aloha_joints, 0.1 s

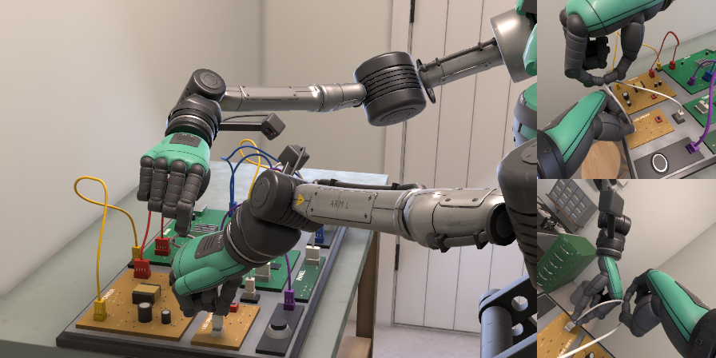R joints 71 -1 -64 59 108 -55 -70, 499 234 156, 2 49 -87, -25 85 47, 0, tips 18 38 107, 20 50 108, 6 44 67, -10 41 59, -21 41 54. L joints 66 81 -81 125 50 -36 68, 460 218 69, 3 -37 -93, -100 -2 -2, 0, tips 15 -39 125, 17 -53 126, 6 -44 71, -9 -40 63, -20 -39 57. Torso joints 249. Base. Camera 183 1012 514, 25 -91 -32, -97 -26 0
[1.149, 1.422, -1.410, 2.176, 0.869, -0.631, 1.189, 0.00, 0.015, -0.039, 0.125, 0.017, -0.053, 0.126, 0.006, -0.044, 0.071, -0.009, -0.040, 0.063, -0.020, -0.039, 0.057, 1.245, -0.023, -1.111, 1.024, 1.881, -0.967, -1.221, 0.00, 0.018, 0.038, 0.107, 0.020, 0.050, 0.108, 0.006, 0.044, 0.067, -0.010, 0.041, 0.059, -0.021, 0.041, 0.054, 0.249, 0.000, 0.000, 0.000]

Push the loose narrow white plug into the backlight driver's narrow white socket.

[1.141, 1.415, -1.418, 2.165, 0.859, -0.629, 1.191, 0.00, 0.019, -0.074, 0.108, 0.024, -0.020, 0.108, 0.006, -0.044, 0.068, -0.010, -0.040, 0.060, -0.020, -0.039, 0.054, 1.248, -0.028, -1.110, 1.014, 1.883, -0.970, -1.225, 0.00, 0.018, 0.042, 0.105, 0.020, 0.047, 0.106, 0.006, 0.044, 0.067, -0.010, 0.041, 0.060, -0.021, 0.041, 0.053, 0.249, 0.000, 0.000, 0.000]
